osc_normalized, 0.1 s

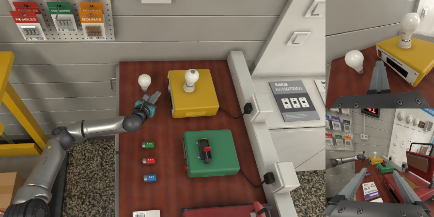R 347 -56 1190, 41 91 -8, 91 -41 2, 80. L 453 669 1004, 49 80 -34, 86 -52 2, 0. Camera 354 8 1947, 10 53 -84, 99 -8 7

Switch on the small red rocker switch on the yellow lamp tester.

[0.000, 0.000, 0.000, 0.000, 0.000, 0.000, -1.00, 0.012, 0.035, -0.014, 0.006, 0.011, 0.036, 0.96]
